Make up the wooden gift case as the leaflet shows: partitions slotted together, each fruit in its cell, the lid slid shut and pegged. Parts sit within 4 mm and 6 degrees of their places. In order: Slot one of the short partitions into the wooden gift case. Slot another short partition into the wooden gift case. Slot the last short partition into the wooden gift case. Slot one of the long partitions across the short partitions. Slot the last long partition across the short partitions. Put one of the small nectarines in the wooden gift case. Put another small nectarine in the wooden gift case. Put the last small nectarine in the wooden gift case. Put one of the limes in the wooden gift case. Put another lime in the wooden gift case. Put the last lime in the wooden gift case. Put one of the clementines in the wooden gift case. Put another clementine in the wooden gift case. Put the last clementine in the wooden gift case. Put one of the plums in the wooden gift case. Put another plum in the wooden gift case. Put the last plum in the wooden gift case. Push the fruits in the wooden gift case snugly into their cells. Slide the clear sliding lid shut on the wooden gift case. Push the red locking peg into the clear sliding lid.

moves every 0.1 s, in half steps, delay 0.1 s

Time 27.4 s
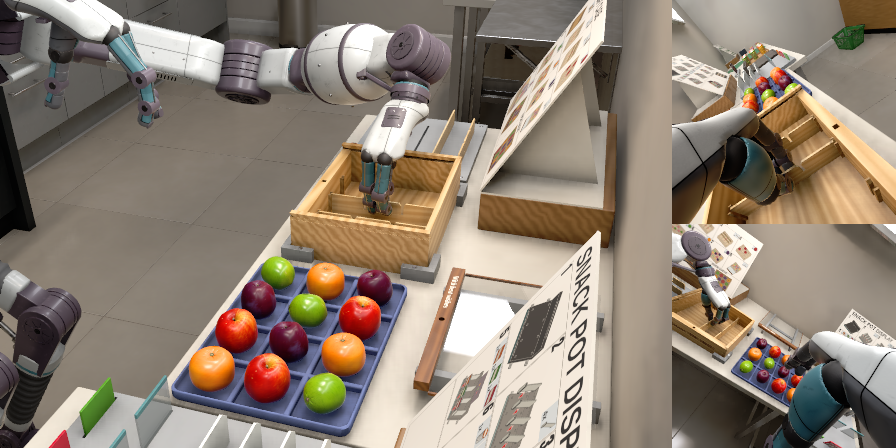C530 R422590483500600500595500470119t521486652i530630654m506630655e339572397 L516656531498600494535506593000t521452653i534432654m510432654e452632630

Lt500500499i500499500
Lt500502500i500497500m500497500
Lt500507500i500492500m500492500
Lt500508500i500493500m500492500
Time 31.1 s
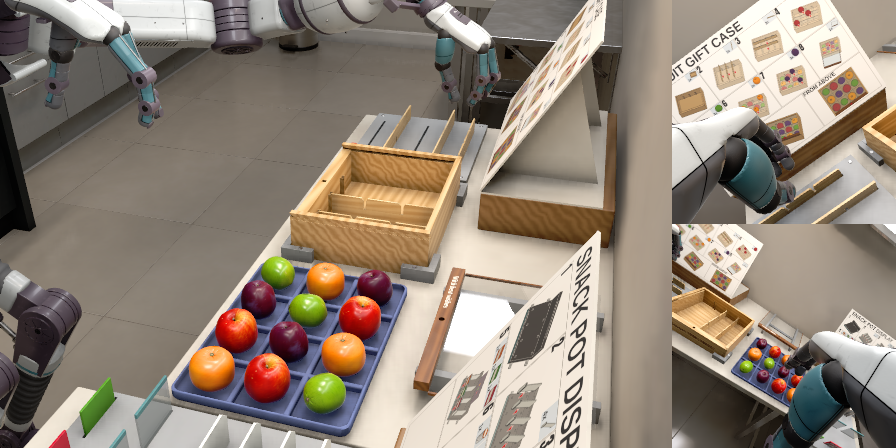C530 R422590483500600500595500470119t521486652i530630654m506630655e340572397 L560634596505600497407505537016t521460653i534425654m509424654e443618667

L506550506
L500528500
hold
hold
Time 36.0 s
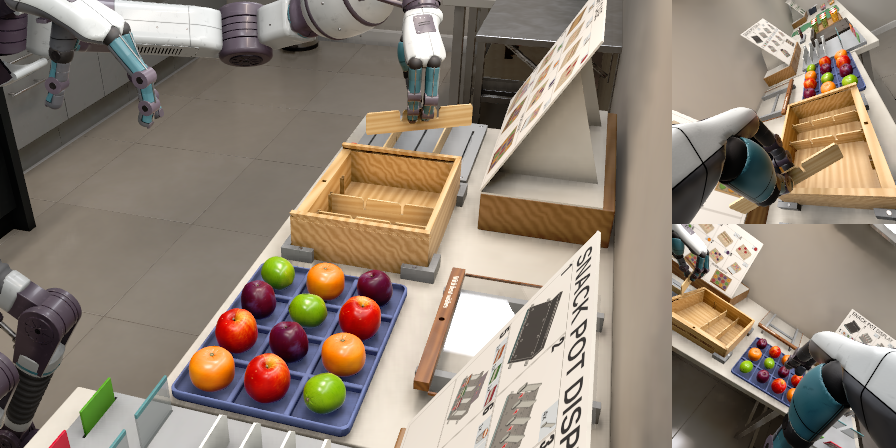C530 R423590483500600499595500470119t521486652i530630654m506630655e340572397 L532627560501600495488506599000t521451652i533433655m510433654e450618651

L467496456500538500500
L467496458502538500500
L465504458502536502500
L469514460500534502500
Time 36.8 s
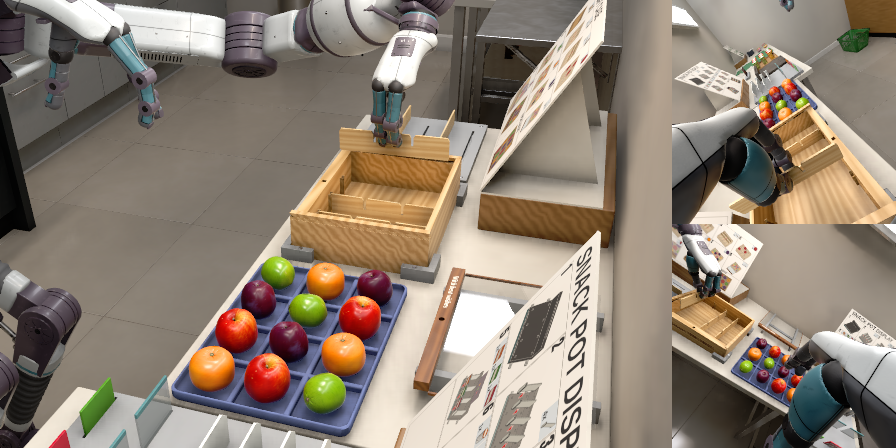C530 R423590483500600500595500470119t521486652i530630654m506630655e340572397 L521633546499600495532505595000t521451652i533433655m510433654e454620636

hold
hold
L502508502500498504500
L504518504500498506500
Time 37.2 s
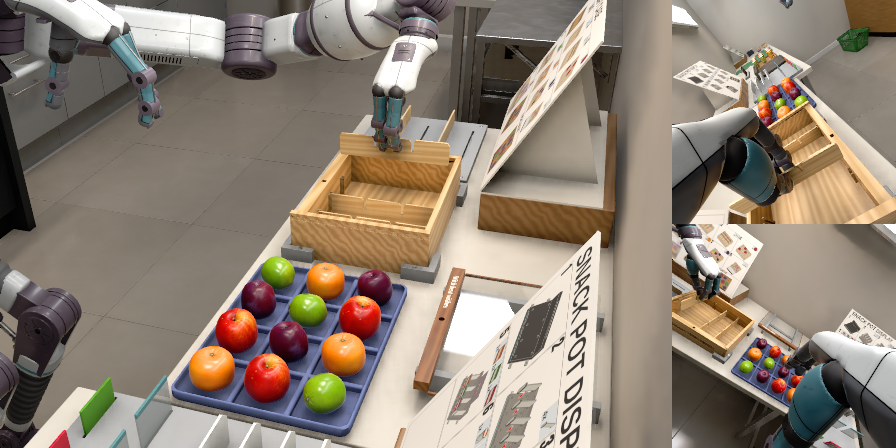C530 R423590483500600500595500470119t521486652i530630654m506630655e340572397 L521634546498600495531506595000t521451652i533433655m510433654e454621637

L504526504
L502526502
L500526500
L500522500e498506506
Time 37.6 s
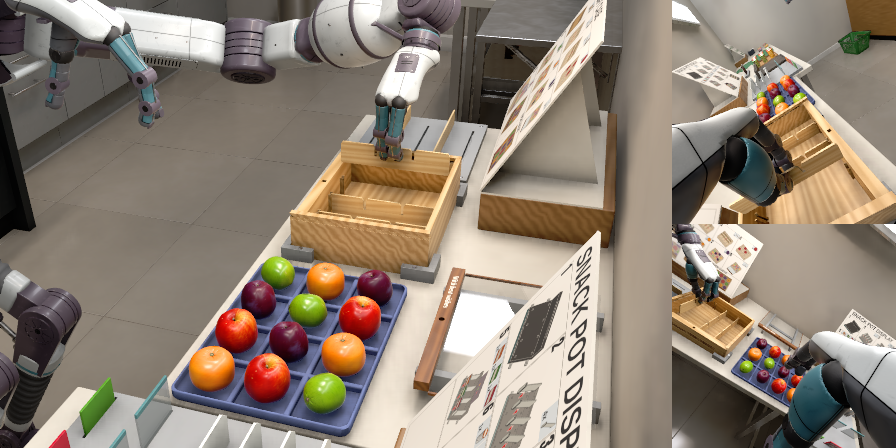C530 R423590483500600500595500470119t521486652i530630654m506630655e340572397 L522639547496600495530507595000t521451652i533433655m510433654e453623637

L500512500
hold
hold
L500510500498502500500
L500522500
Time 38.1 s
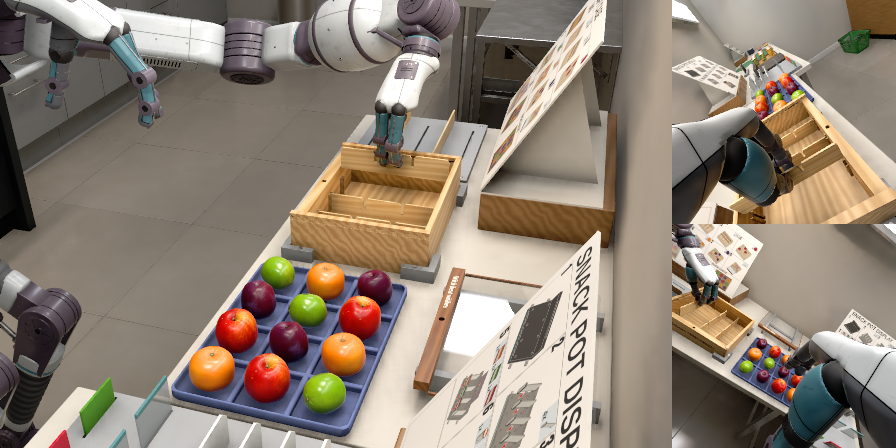C530 R423590483500600500595500470119t521486652i530630654m506630655e340572397 L522641547496600495530506595000t521451652i533433655m510433654e453624637

L500530500
L500530500
L500532500
L500532500
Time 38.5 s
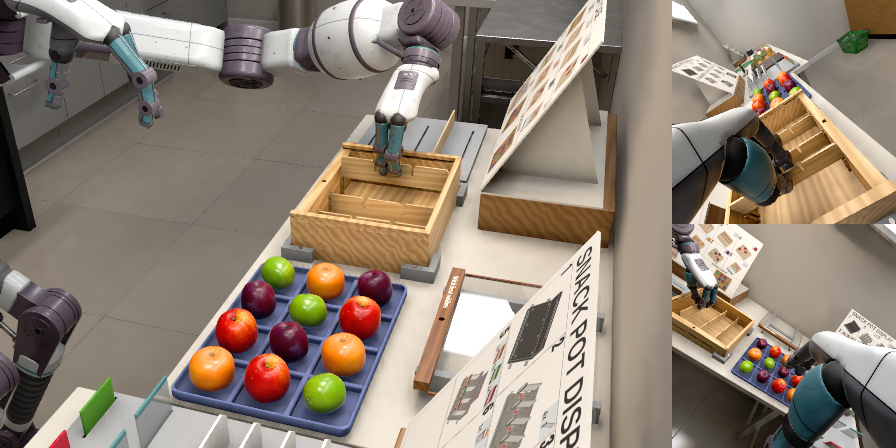C530 R423590483500600500595500470119t521486652i530630654m506630655e340572397 L522647547496600494531507595000t521451652i533433655m510433654e452627638

L500532500
L500532500
L500530500
L500524500
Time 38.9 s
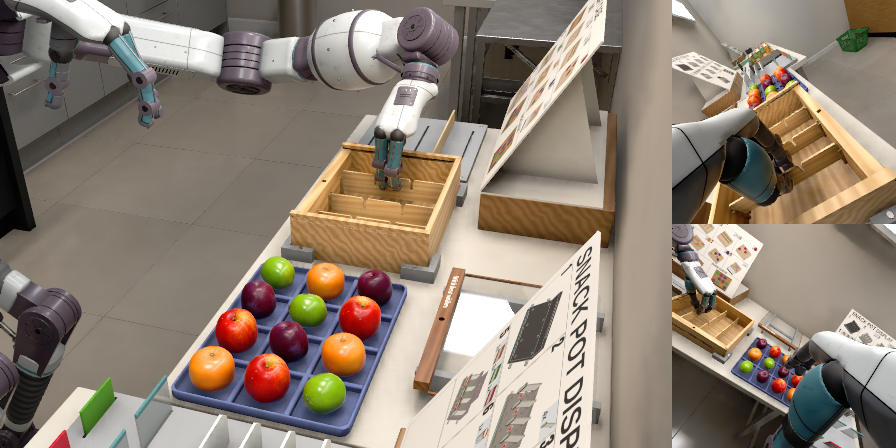C530 R423590483500600500595500470119t521486652i530630654m506630655e340572397 L522654547496600494531507595000t521451652i533433655m510433654e451630638

hold
hold
L500508500500500500500t501488496i499507498m499507497
Lt501500500i500501500m500501500
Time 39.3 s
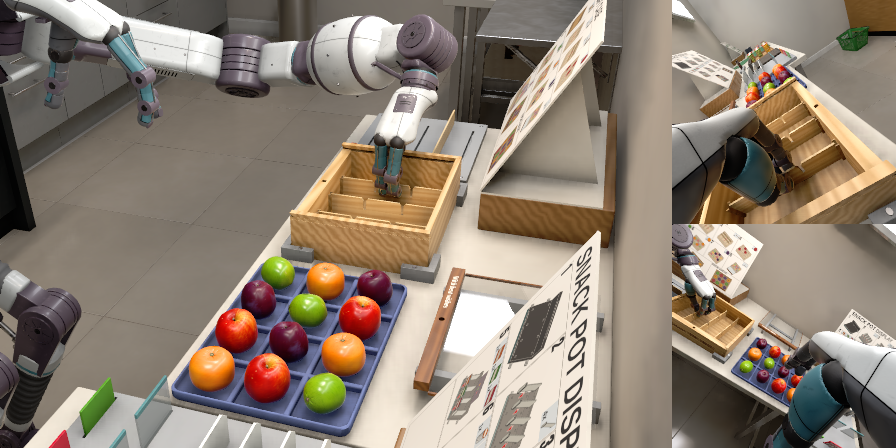C530 R422590483500600500595500470119t521486652i530630654m506630655e340572397 L522656547496600494531507595000t521451652i533433655m510433654e451631638

Lt500501500i500499500m500499500
hold
Lt500500499i500499500m500499500
Li500499500m500499500
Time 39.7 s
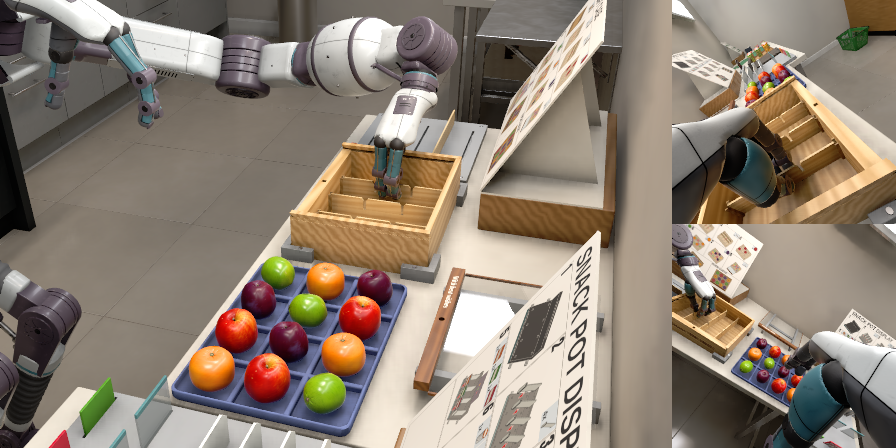C530 R423590483500600500595500470119t521486652i530630654m506630655e340572397 L522657547496600494531507595001t521453653i533432655m510432654e451632638

Lt500504500i500494500m500494500
Lt500508500i500491499m500491499
Lt500507501i500494500m499494500
Lt500503500
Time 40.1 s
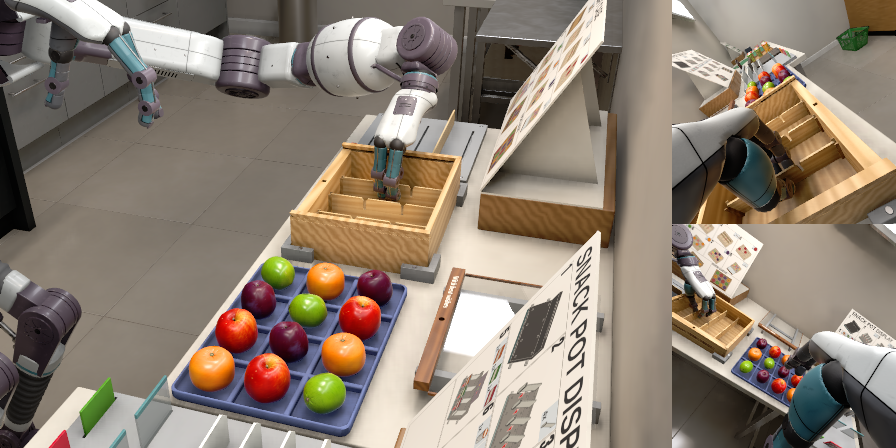C530 R423590483500600500595500470119t521486652i530630654m506630655e340572397 L522657547496600494531507595013t521458653i533425654m510425654e451632638

L500488500
L500468500e506480502
L500442500
L500418502t500500501
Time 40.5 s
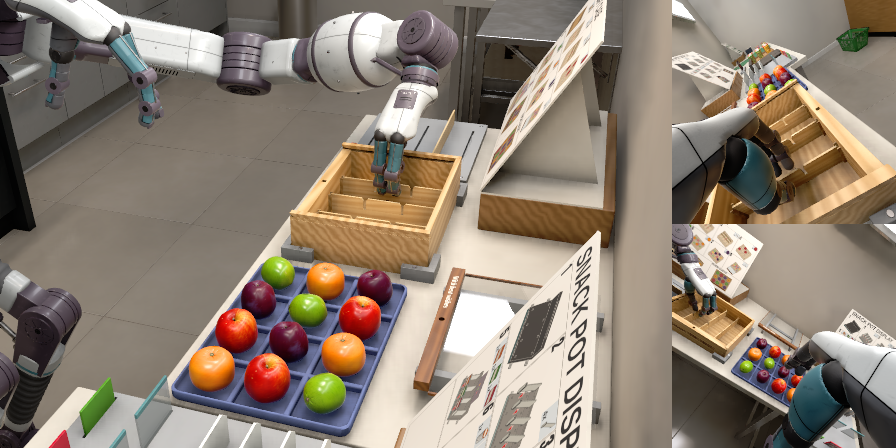C530 R423590483500600500595500470119t521486652i530630654m506630655e340572397 L522653547496600494531507595015t521459653i533424655m509424654e451630638

L499414510500492500500
L502428528500480500500
L505454546500472500500
L508476557500466500500e479496569
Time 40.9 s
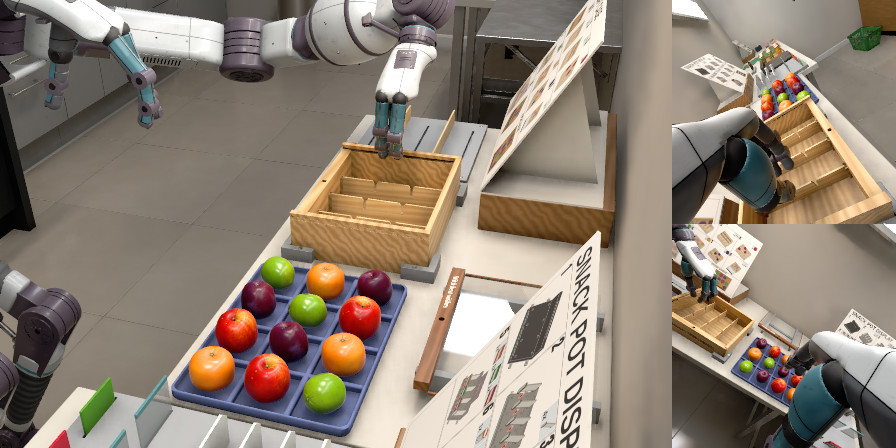C530 R423590483500600500595500470119t521486652i530630654m506630655e340572397 L522637550497600494522507597015t521459654i533424655m509424654e452624641

L508494559500464500500e473502574
L506498559500464500500e471504572
L506498557500464500500
L506496557500462500500
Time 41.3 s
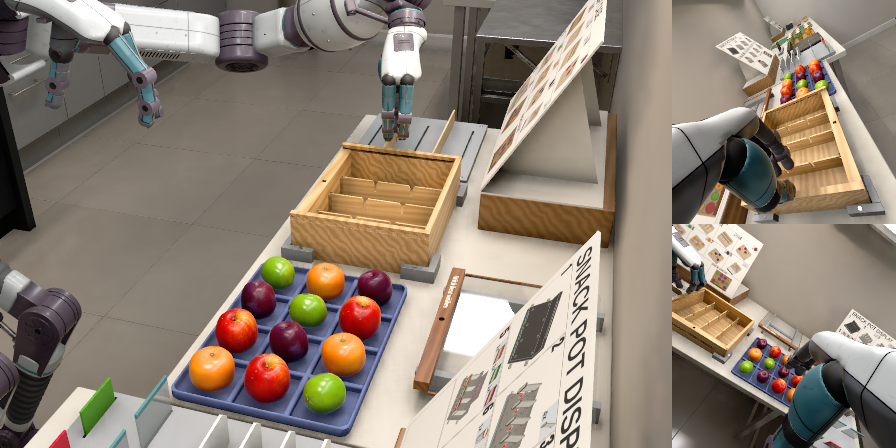C530 R423590483500600500595500470119t521486652i530630654m506630655e340572397 L524635563499600494496506600015t521459654i533424655m509424654e447623655

L506496559500462500500
L506496559498464500500
L506496559500464500500
L506498557500462500500
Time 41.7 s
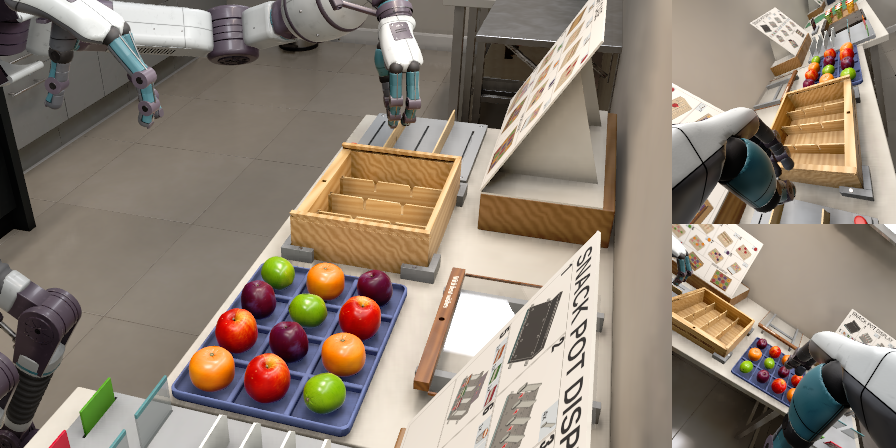C530 R423590483500600500595500470119t521486652i530630654m506630655e339572397 L525634575500600493469506595015t521459654i533424655m509424654e441624668

L506496557500462498500
L506498559500464498500e466486554
L506496559500464500500
L508496559500462500500
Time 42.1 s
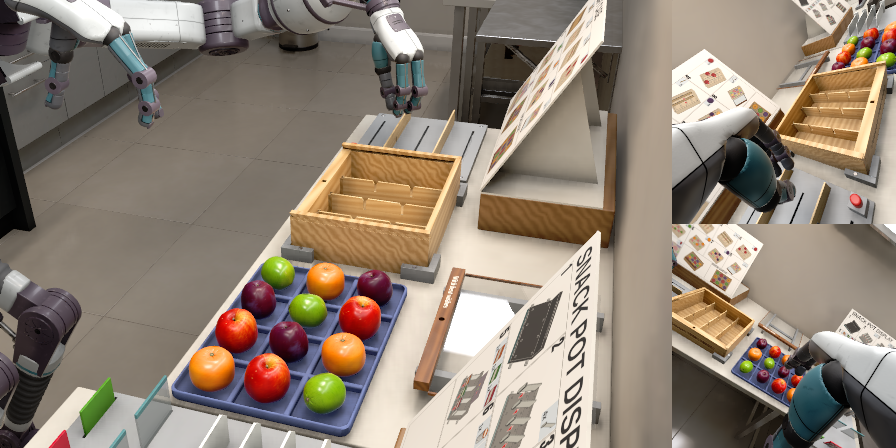C530 R423590483500600500595500470119t521486652i530630654m506630655e339572397 L527633587502600494444506583015t521459654i533424655m509424654e434622680

L506498557502462500500
L506498557502464500500
L506496557500464500500
L508496559500464500500
